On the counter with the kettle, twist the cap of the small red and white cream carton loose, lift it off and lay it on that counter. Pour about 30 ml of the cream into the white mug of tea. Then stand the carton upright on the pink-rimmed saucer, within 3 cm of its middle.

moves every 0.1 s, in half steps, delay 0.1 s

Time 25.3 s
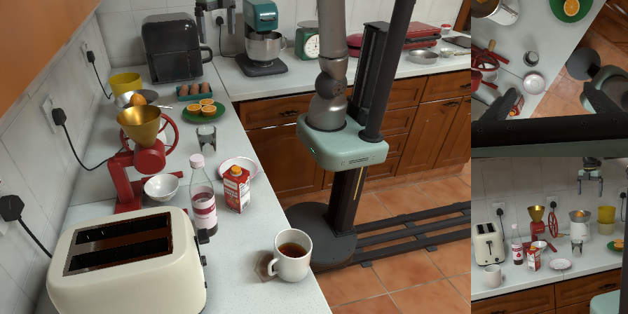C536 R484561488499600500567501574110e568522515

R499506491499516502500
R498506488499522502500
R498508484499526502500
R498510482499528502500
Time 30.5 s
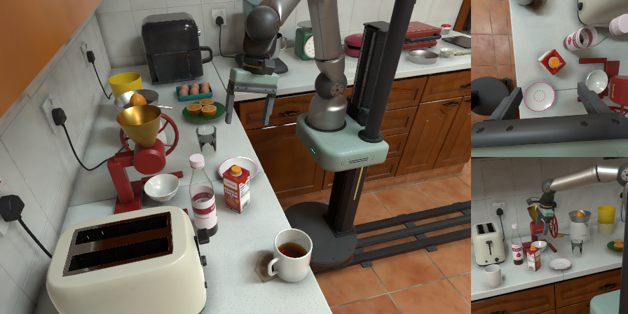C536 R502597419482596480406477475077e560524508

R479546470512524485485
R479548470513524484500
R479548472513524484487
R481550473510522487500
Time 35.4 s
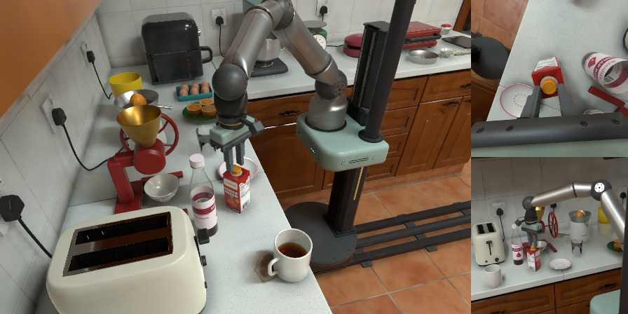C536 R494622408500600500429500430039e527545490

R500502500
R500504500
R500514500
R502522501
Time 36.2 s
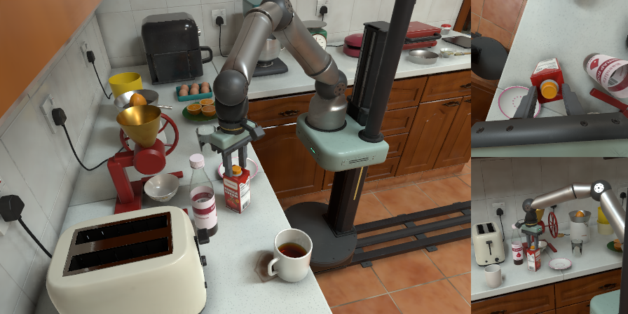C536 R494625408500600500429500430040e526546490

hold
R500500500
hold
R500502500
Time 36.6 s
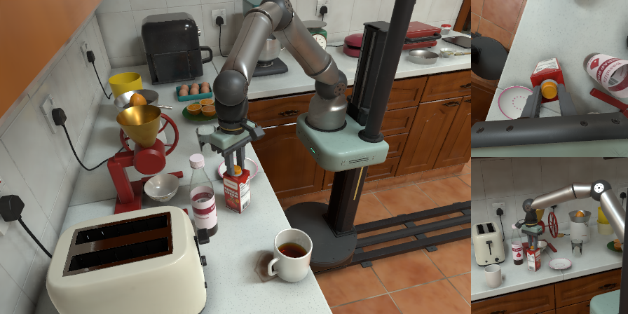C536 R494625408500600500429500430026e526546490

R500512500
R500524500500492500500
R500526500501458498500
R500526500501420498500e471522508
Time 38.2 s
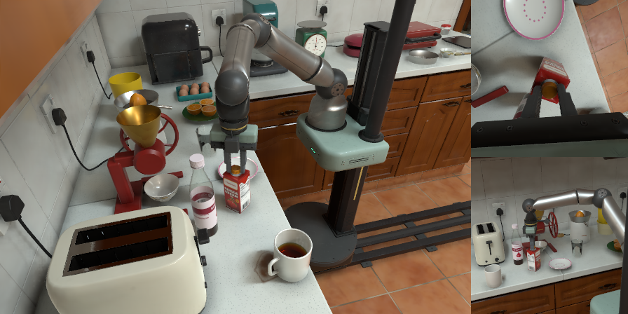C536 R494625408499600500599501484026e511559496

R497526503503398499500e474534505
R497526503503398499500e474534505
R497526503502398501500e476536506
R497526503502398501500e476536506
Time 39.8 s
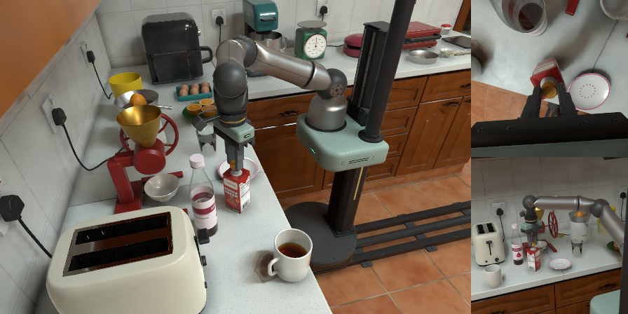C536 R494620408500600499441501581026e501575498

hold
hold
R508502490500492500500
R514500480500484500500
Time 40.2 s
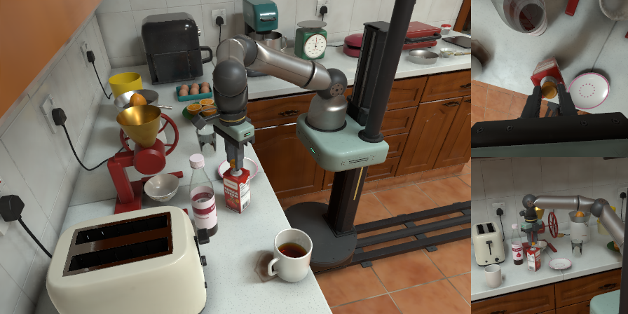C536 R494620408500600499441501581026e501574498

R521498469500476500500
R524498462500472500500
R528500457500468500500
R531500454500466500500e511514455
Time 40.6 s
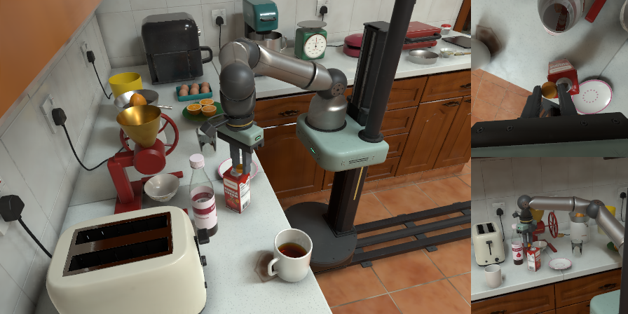C536 R499619401500600500426501568026e502575491

R532504452499466502500e513518451
R535514449499468502500
R536540448500478500500
R534564447498488499500
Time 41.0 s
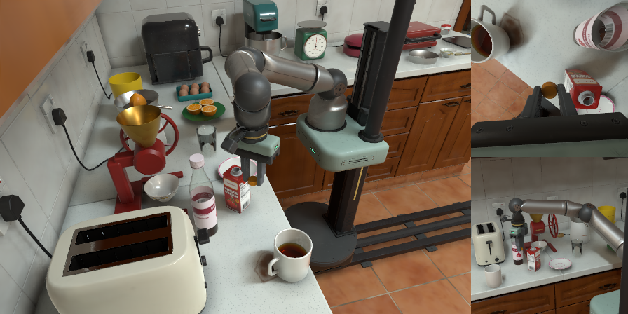C536 R506622390500600500412500548026e506578480

R533580451498492499500
R530582458500492500500e505546459
R520578471500482500500e498550471
R508570486500472500500
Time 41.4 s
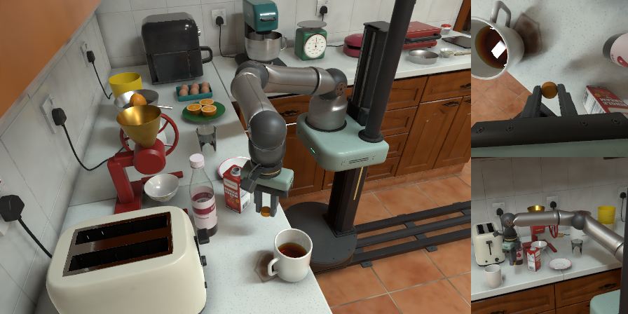C536 R513639380500600500409500541026e508586471

R501558496498470499500
R503550499500472500500
R500540500500480500500
R500532500500486500500
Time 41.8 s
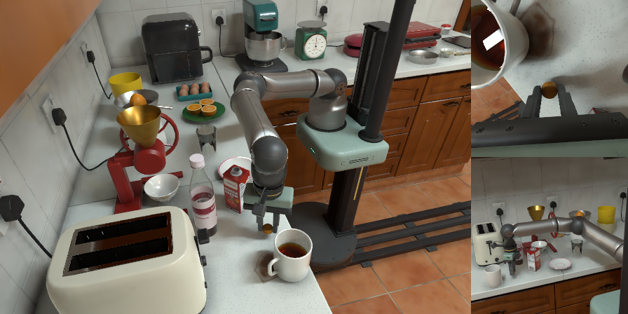C536 R513651379500600500402500520026e506594469

R499528502500492500500
R500524500500496500518
R500514500
hold
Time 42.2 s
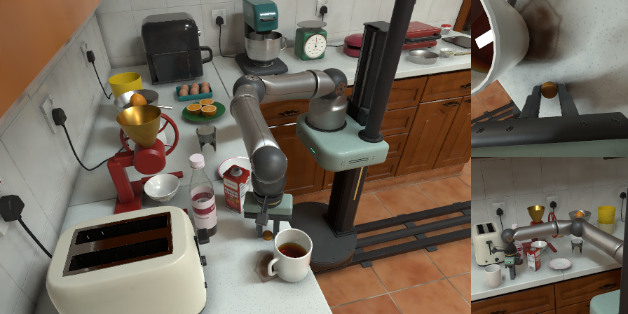C536 R513657379501600500401501515042e506596469

hold
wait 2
R500476500e500494504
R500448500497502501503e503478503
R498424499497504503500e506466507
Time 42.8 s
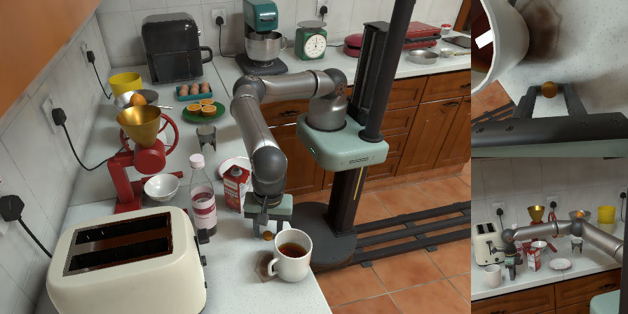C536 R513655379501600500401501515044e506596469

R499408497494506504500
R499398497491506505500
R500396504489508506508e508444523
R503414531484512509500e489448556
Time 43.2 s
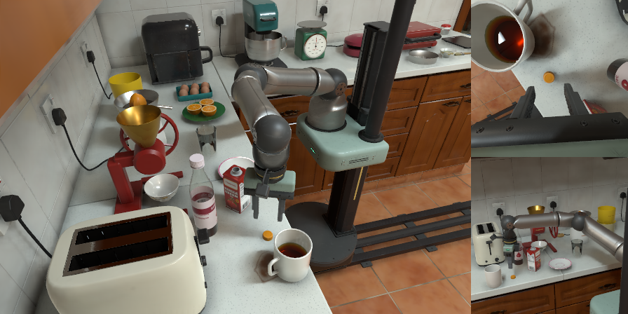C536 R513636378497600495402498519047e507586471

R506438561478514511506e472450592
R510464584475514514500e465458615
R514486594475514514506e469466627
R516496601474514511500e476472630
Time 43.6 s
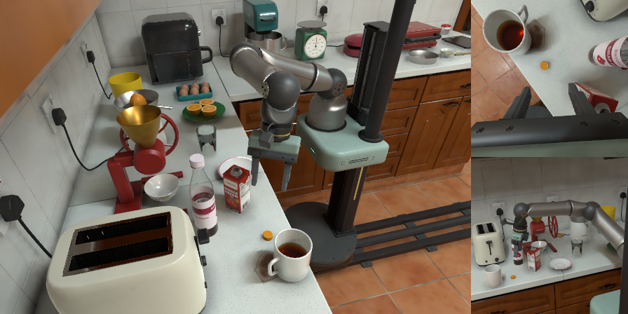C536 R514622387489598483404494528061e503575489

R512498599473514513506e486476628
R505500586471514512500e494486618
R495500571470514512504e498496609
R483502554469512513500e499506594
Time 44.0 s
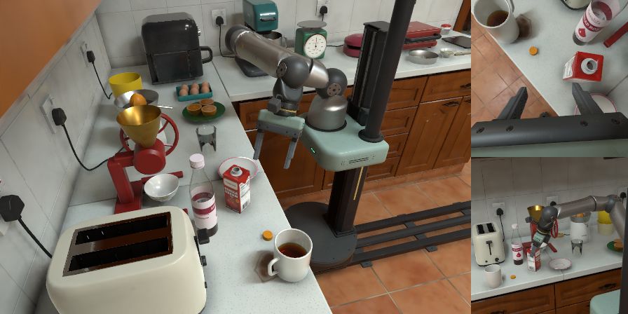C536 R517621410474589463409491541073e500570517

R474504539469510513505e498516581
R472504532468510511500e498524575
R470504531467510513504e496532569
R469510524467510513500
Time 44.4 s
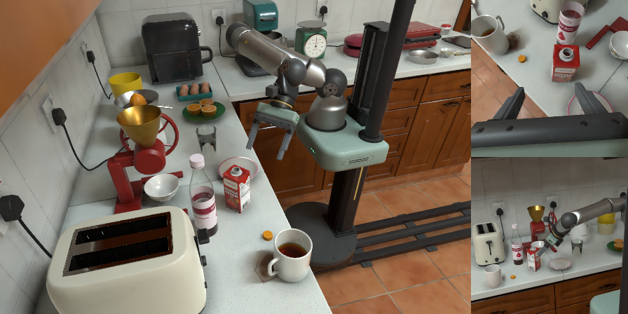C536 R512621420462575445414494551082e500573536

R465522512468508511500
R464542488474506511500
R465558464479504509500e468576477
R471554460487504506500e469572469
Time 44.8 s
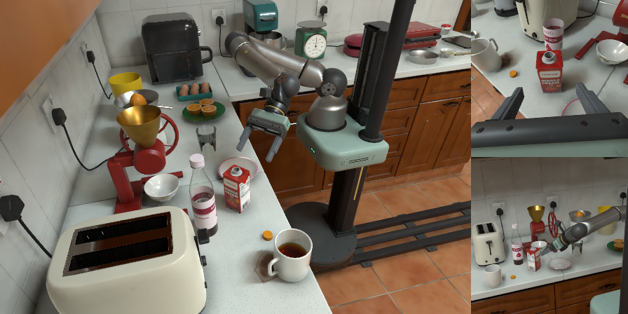C536 R505626423452556433418498557086e497584545

R479538472492502503500
R491520486
hold
R500500500
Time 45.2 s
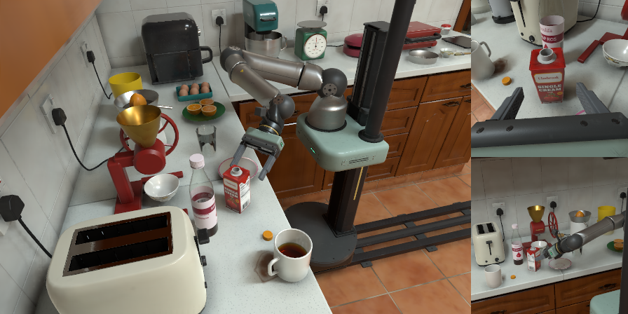C536 R500635416450550430419500558086e493595540

hold
R499502497500500500497
R490508487
R480516475500498500497
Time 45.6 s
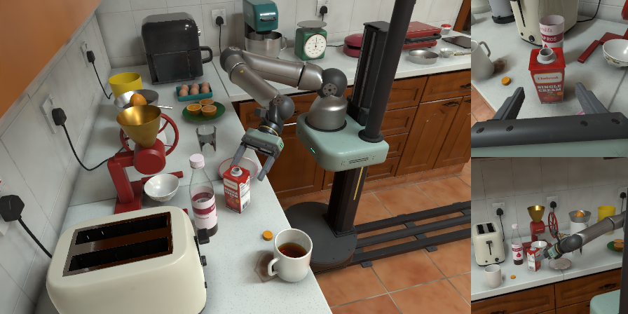C536 R500636416450550430419500558083e493595539

R476522469
R476522469498498499497
R481520473
R485514479499500502497e495520481
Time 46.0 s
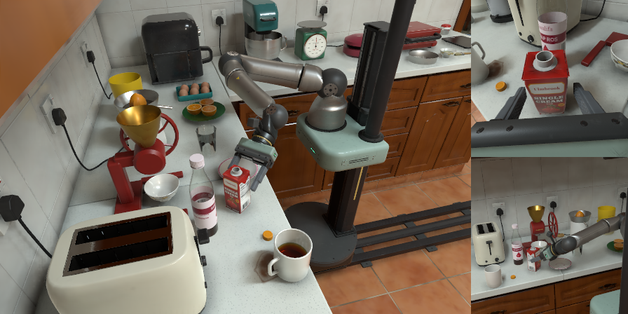C536 R495640409451550429418501557077e491599535

R488512482
R490512483500500500497
R493508491
R497502497500500500497
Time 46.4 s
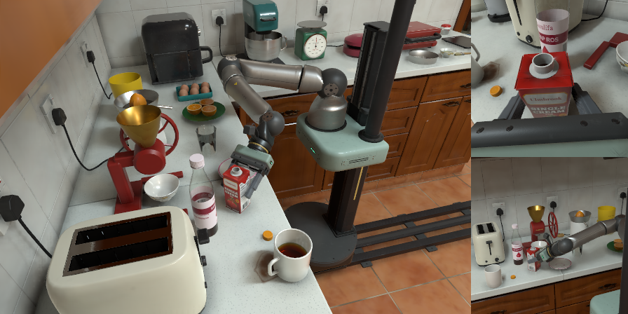C536 R492643405451550429418500557071e490602532

hold
R500500500500500500497
hold
R500500500500500500497
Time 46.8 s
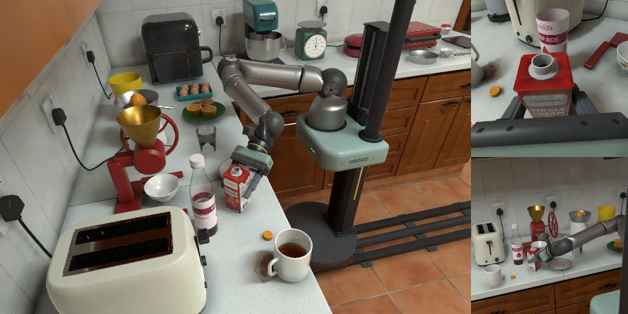C536 R492643405451549429418500557065e490602531

hold
R500500500500500500497
hold
R500500500500500500497
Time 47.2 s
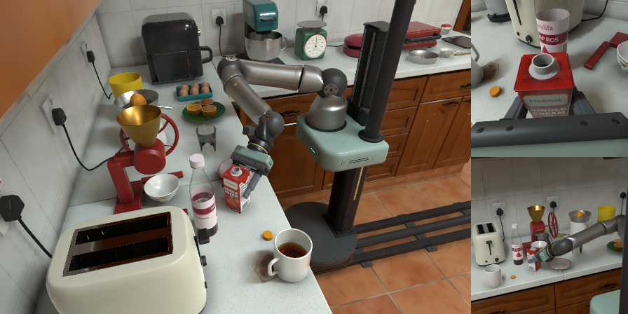C536 R492643405451549429418500557059e490602531

hold
R500500500500500500497
hold
hold
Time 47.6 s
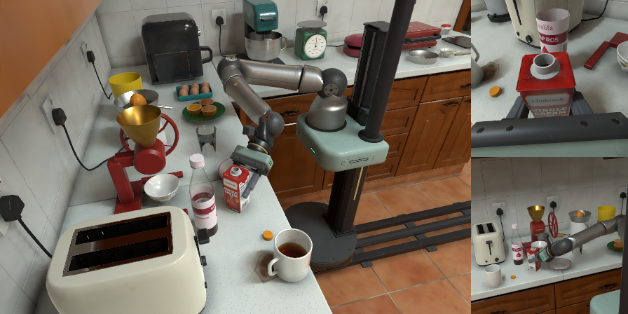C536 R492643405451549429418500557055e490602531

hold
R501482498500500500497
R505464493502500501500
R513458473507500505500e504462463
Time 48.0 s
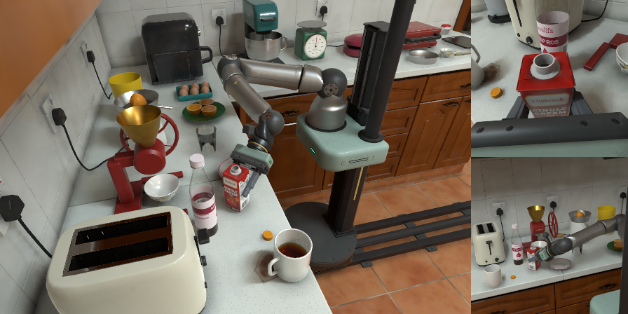C536 R492640405451550429418500557054e490601531

R523466449510500508500e505462429
R531478426513498511500e509460400
R538486416516498513500e517460382
R540492410518500514500e526464375
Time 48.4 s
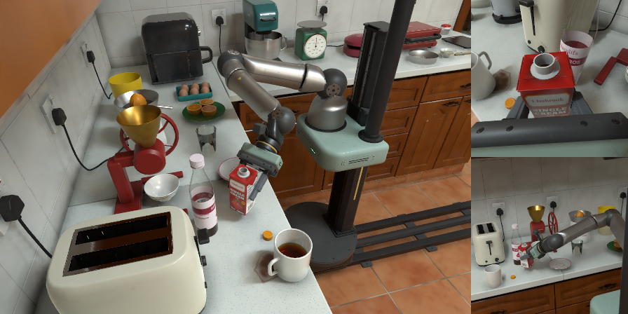C536 R497634393448552433418490556054e491592517

R540492415519500516500e535468378
R532490435522498520500e539466401
R521488459526498521500e538466425
R511486478526500521500e536466443
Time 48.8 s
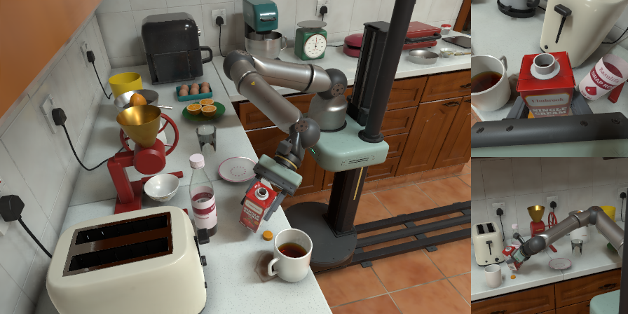C536 R505633376441556441420470552054e498584492

R506488490526500521500e533468455
R507486494528500522500e533470459
R507488494526500521500
R507488492523500518500
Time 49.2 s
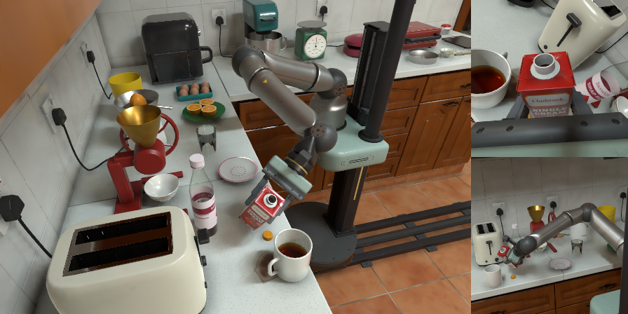C536 R506630373432557453427448543054e506577481

R507490494519500516500
R504494495516500513500
R503494497512500509500
hold
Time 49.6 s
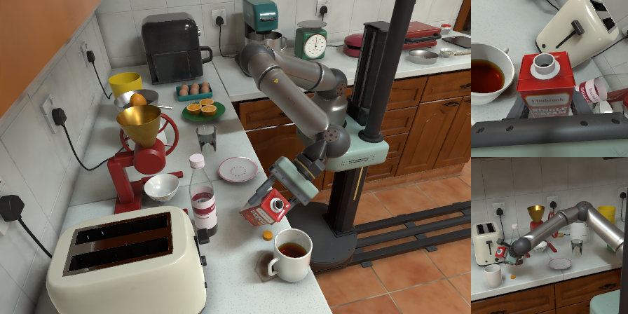C536 R507628372426555461433434535054e512573474

hold
hold
R501498498505500504500
R503496499508500507500e508502486
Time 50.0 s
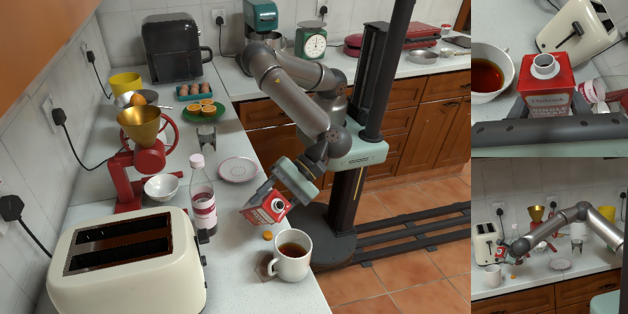C536 R508628372425555462434433534054e513573473

R503496499511500511500
R503496499515500512500
R505496498520500514500
R505494498523500518500
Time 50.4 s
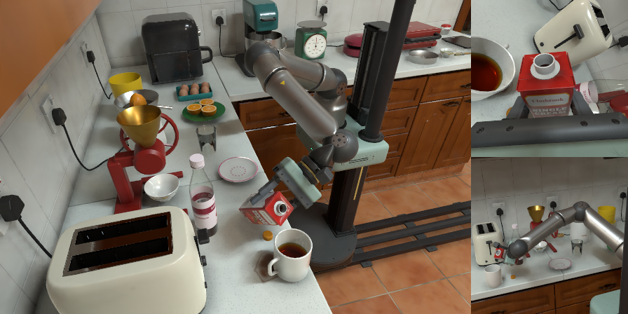C536 R508628371421552467440425526054e515572469

R503494497522500520500e526500472
R503496497521500517500
R503498499518500514500
R501496498515500512500
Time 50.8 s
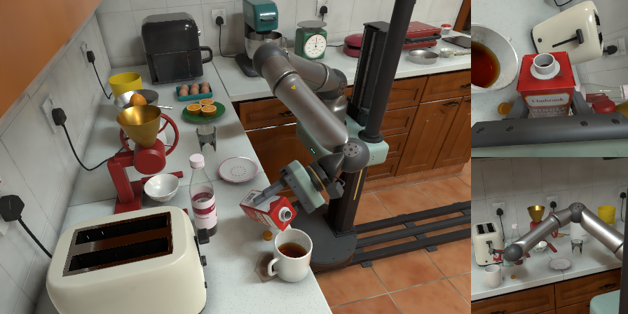C536 R509627371415546476450414513054e521572463

R501498498513500511500
R501498498510500508500
hold
hold
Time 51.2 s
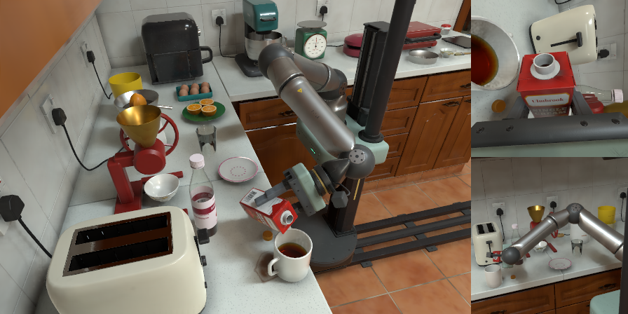C536 R509626371412542479456410505054e525571460

hold
hold
hold
hold
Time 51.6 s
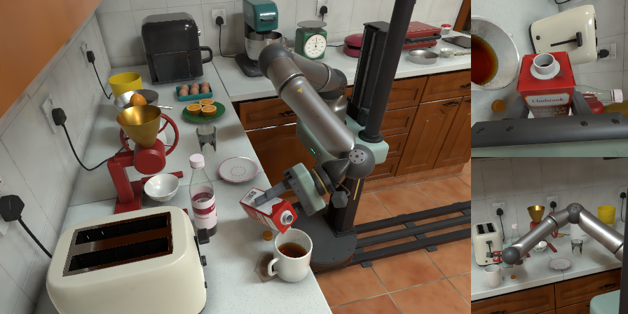C536 R509626371412542479456410505054e525571460

hold
hold
hold
hold
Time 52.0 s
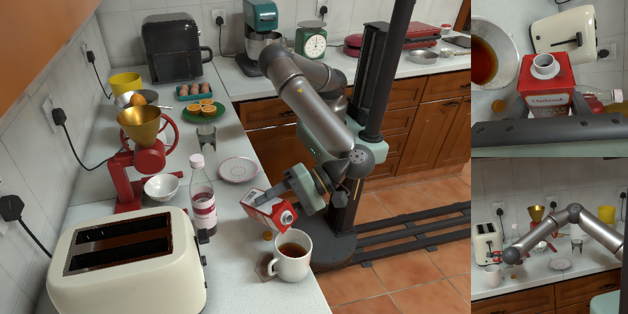C536 R509626371412542479456410505054e525571460

hold
hold
R502496501508500507500
R502494501516500513500e524492482
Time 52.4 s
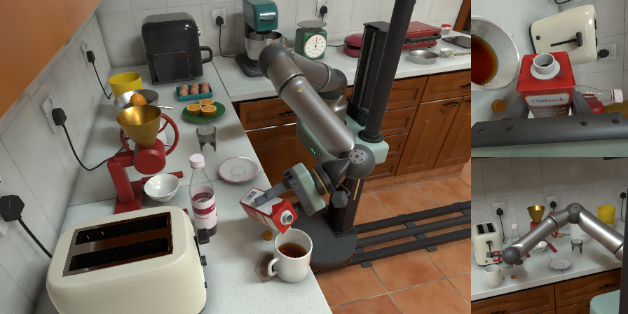C536 R509626371411542480457410505054e525571460

R503492497523500518500e544478475
R501488498528500522500e559472472
R503482497529500524500e556480473
R503480499528500522500e552482478
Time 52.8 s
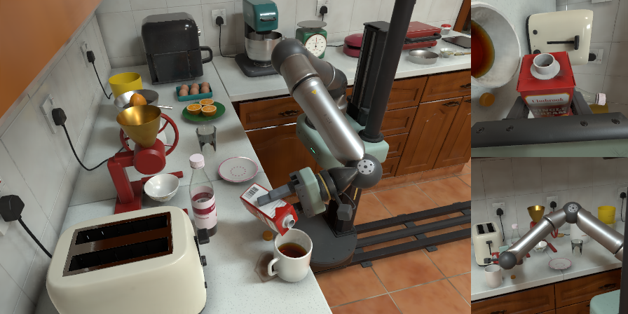C536 R509624370406531487470405487054e533567455

R500488500516500513500e534488485
hold
hold
R502498501500500500500
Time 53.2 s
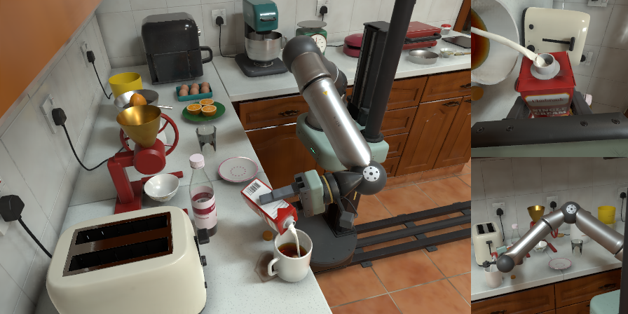C536 R509622370404525490478405477054e540565452

hold
hold
hold
hold
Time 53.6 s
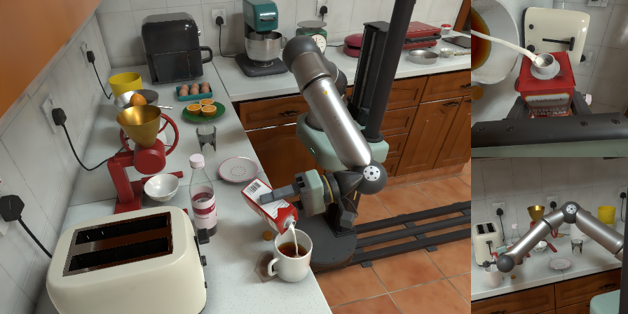C536 R510622370404525490478405477054e540565452

hold
hold
hold
R500500500498500499500
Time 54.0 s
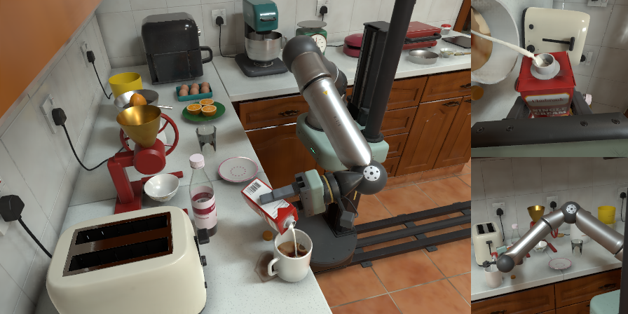C536 R510622370404525490478405477054e540565452

R500508500488500491500
R497514501477500482500
R497516503470500477500
R499514504471500476500
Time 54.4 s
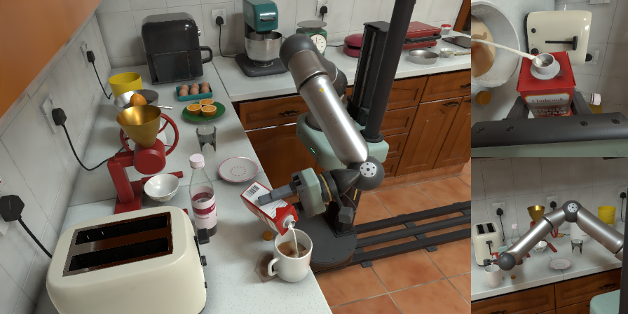C536 R509624370406532486469405489054e538564454

R499510502476500480500e473494524
R499506502481500484500e477498519
R500502500488500491500
hold
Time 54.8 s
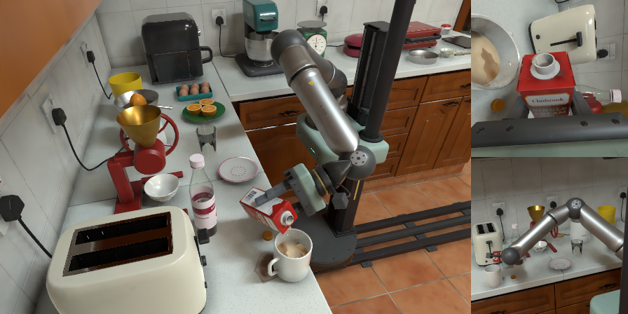C536 R509626371412542480456410505054e533563459

hold
hold
hold
hold
